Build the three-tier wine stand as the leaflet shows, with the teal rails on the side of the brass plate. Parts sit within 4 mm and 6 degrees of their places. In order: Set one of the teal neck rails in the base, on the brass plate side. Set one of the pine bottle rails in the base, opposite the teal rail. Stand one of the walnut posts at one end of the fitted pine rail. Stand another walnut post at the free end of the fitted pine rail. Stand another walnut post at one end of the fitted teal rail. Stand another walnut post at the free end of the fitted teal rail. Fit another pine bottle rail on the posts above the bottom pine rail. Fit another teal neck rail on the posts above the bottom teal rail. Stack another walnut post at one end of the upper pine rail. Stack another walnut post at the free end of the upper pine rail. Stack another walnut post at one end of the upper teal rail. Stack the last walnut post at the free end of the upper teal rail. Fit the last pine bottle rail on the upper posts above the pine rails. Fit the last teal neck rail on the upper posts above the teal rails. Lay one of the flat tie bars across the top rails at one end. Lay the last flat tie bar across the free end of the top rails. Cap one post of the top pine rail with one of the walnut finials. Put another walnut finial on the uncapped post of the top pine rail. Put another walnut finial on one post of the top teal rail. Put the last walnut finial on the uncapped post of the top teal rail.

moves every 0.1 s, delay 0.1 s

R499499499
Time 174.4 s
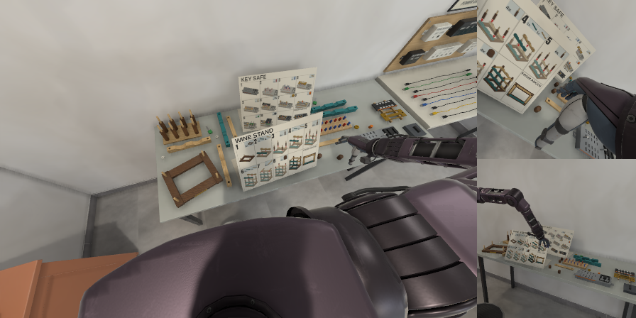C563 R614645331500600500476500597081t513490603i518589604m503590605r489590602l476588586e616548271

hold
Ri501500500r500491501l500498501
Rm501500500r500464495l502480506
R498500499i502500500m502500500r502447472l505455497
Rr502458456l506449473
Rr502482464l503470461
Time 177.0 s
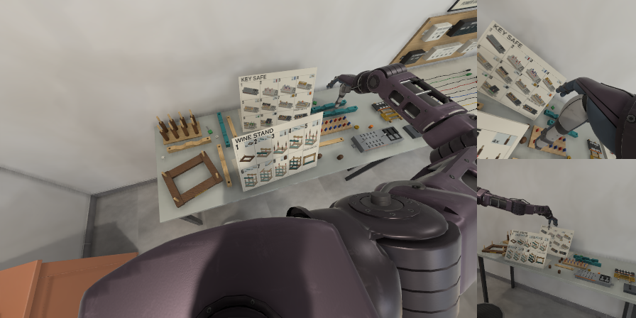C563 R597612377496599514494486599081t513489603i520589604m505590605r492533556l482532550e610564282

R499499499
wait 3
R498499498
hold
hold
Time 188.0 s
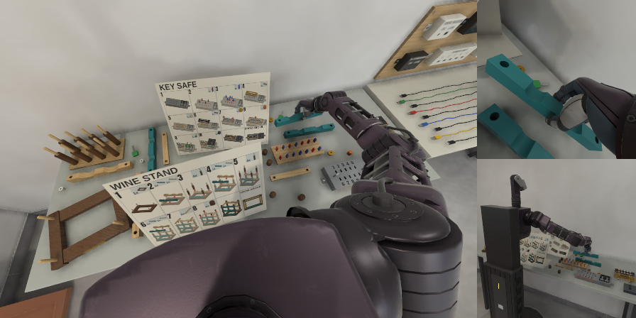C563 R576642379500600500468500595019t513524604i520555605m505556605r492534548l482534543e594583294

R480444490498490501500
R476446491498493501500r499501499l500501500
R472448492499495501500
R469452493499496500500
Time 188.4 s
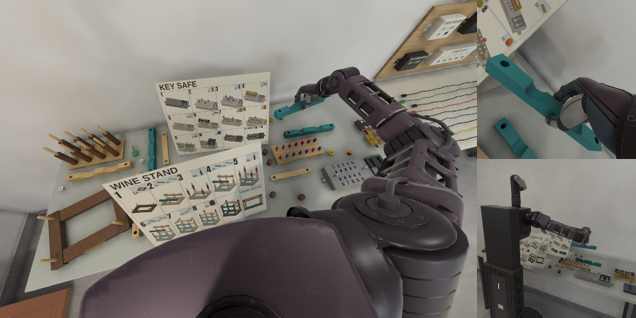C563 R568622375500600499457501590019t513524604i520555605m505556605r492535547l482535543e600574293

R470458494499496500500
R473466496
R480475497499498501500
R487484498
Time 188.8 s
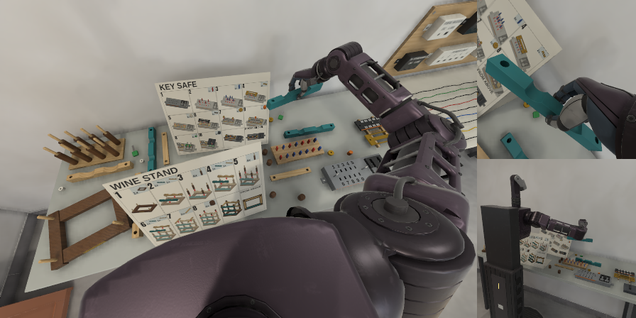C563 R558607373500600498453502588019t513524604i520555605m505556605r491536547l482535543e600570295

R494492499500499500500
R497497499500499500500
hold
R499499499
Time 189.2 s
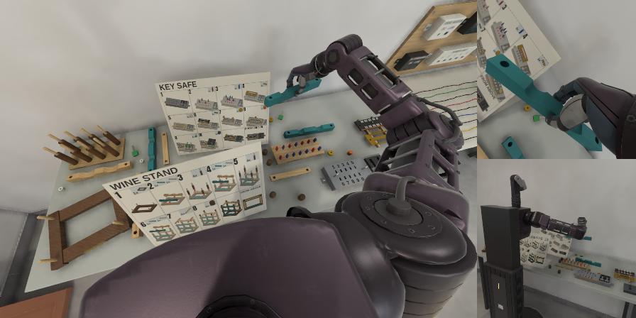C563 R556604373500600497452502588019t513524604i520555605m505556605r491536547l482535543e599569296

hold
B499503500
B498509500
B496515500
B495521500
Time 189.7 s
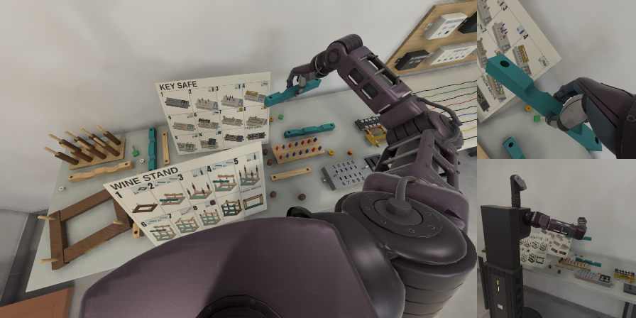C563 R555604373499600497452502588019t513524604i520555605m505556605r491536547l482535543e598569296

B493528501
B492534501
B491539500
B489544500
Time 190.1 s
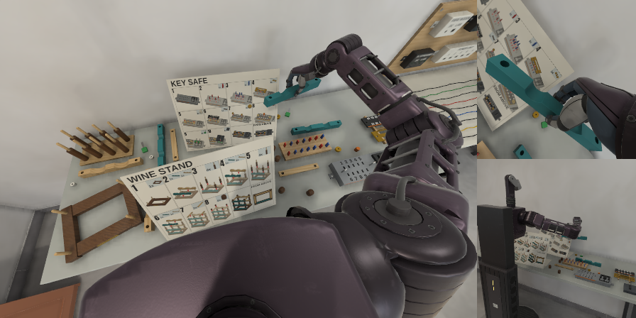C563 R555604373500600497452502588019t513524604i520555605m505556605r491536547l482535543e598569296

B488550501
B487554501
Rt503516495 B486559501
B484562501
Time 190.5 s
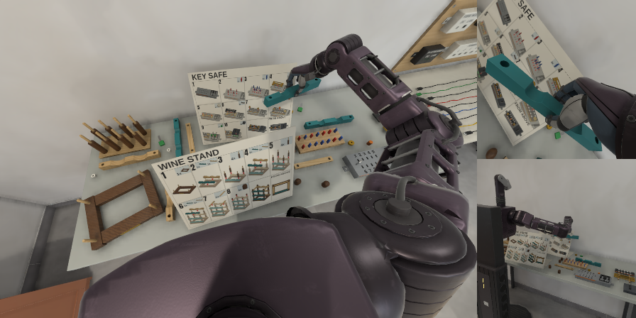C563 R555604373499600497452502588019t513524604i520555605m505556605r491536547l482535543e598569296

B484565501
B483568500
B483571500
B483572501
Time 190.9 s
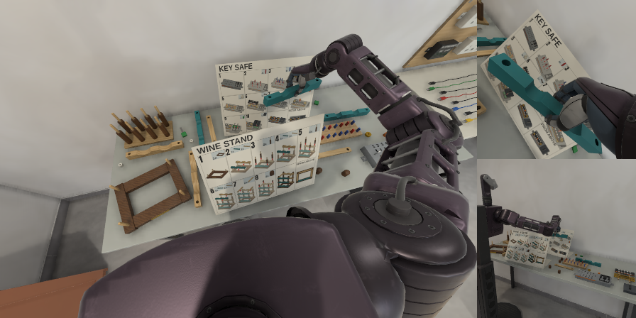C563 R555604373499600497452502588019t514523604i520555605m505555605r491536547l482535543e598569296

B482574501
B481575501
B482575501
B482574501
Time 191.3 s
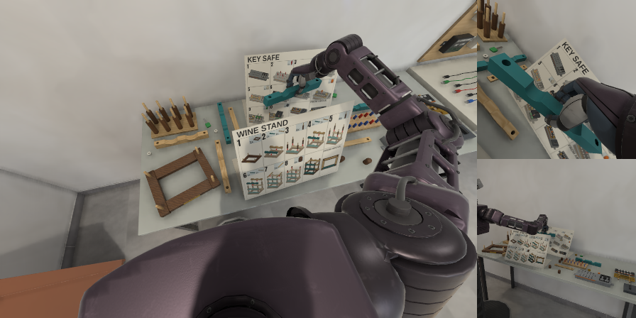C563 R556604373500600497452502588019t514523604i520555605m505555605r491536547l482535543e599569296

B482572501
B482572501
B483570501
B484567501
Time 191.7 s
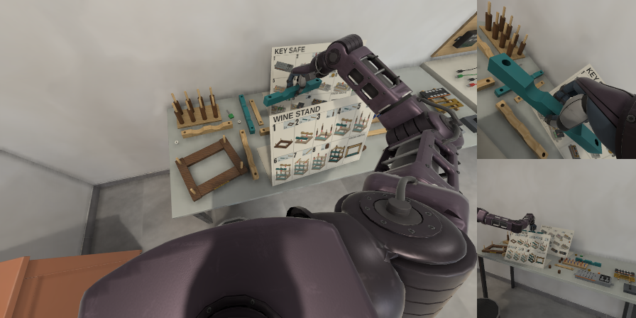C563 R556604373500600497452502588019t514523604i520555605m505555605r491536547l482535543e599569296

B485562501
B486559501
B486556501
B487551500
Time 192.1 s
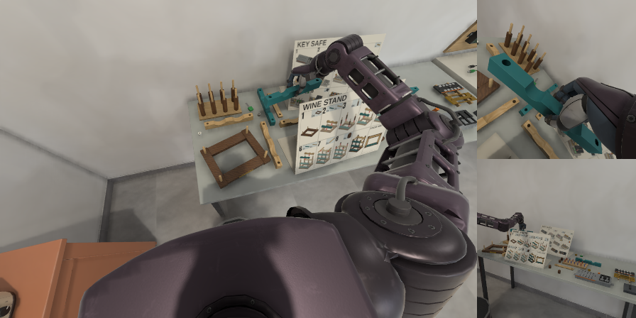C563 R556604373500600497452502588019t514523604i520555605m505555605r491536547l482535543e599569296

B489547500
B490541500
Rt501516495i498491498m500493497 B492535501
B493529501
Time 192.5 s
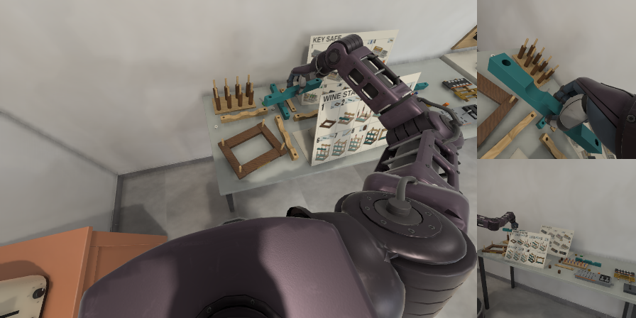C563 R556604373500600497452502588019t514523604i520555605m505555605r491536547l482535543e600569297

B494523500
B496517500
B497511500
hold
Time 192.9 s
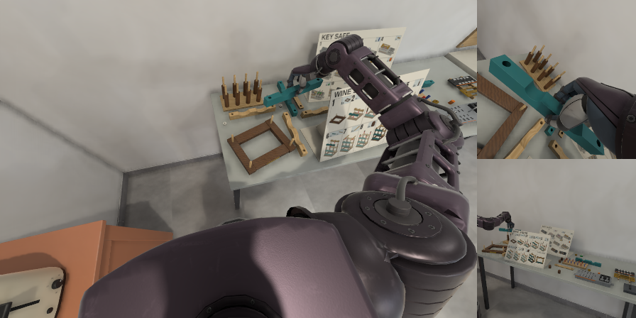C563 R556604373500600497452502588019t514523604i519555606m505555605r491536547l482535543e599569297

hold
hold
R496503492
R491506482500499500500
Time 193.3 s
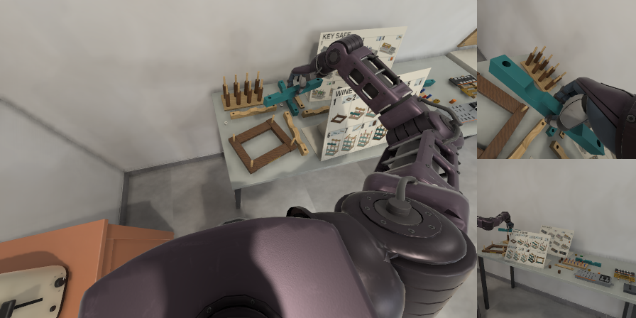C563 R556604373499600497452502588019t514523604i519555606m505555605r491536547l482535543e599569296

R487511471
R486515464501499500500t500516495
R485518458501499500500
R484519455
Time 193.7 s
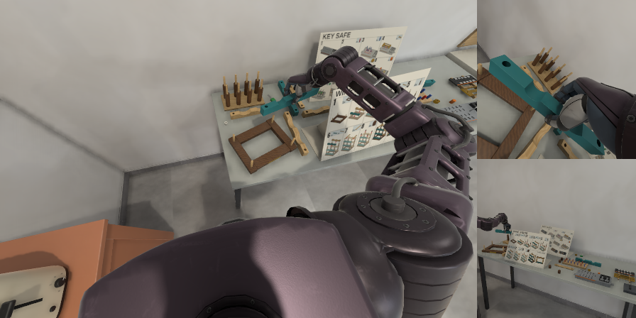C563 R552608364500600498451502587019t514523604i519555606m505555605r491536547l482535543e603569291

R483522453500499500500
R483525455
R484529458500499500500
R486532462501499500500
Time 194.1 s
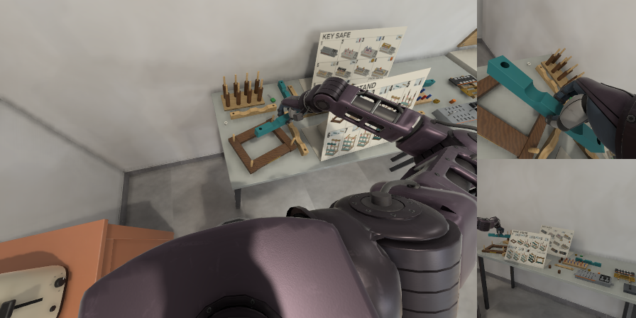C563 R546617347500600499450501587019t513524604i519555606m505555605r491536547l482535543e608568283

R488533469
R490531476
R493526486
R496520493
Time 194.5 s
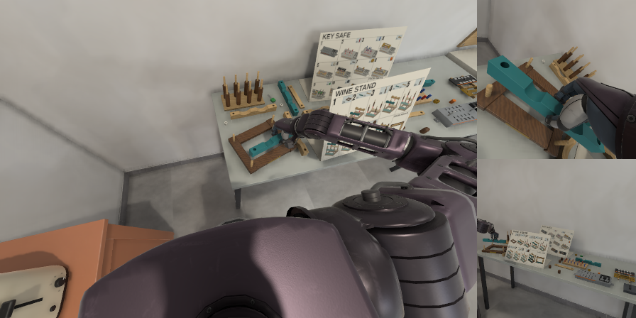C563 R542629335500600500450500586019t513524604i519555606m505555605r491536547l482535543e610571279

R499513498
R499507499
R499503500
hold
